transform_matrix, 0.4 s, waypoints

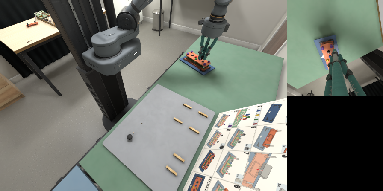R 461 356 102, 0 -1 -100, 22 -98 1, 19. Base. Camera 605 -362 572, -41 47 -78, 79 61 -5
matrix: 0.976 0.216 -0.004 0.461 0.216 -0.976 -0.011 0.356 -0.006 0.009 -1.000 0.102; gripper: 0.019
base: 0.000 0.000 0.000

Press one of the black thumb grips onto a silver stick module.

matrix: 0.976 0.216 0.001 0.467 0.216 -0.976 0.000 0.384 0.001 0.001 -1.000 0.089; gripper: 0.013
